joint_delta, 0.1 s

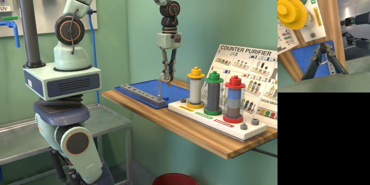R joints 18 24 7 118 -4 39 82, 437 -89 161, -1 0 -100, -100 0 1, 15. Torso joints 429. Base. Camera -385 -1095 479, 52 80 -29, 83 -56 -3

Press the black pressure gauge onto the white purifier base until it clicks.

R513562492427493506477486
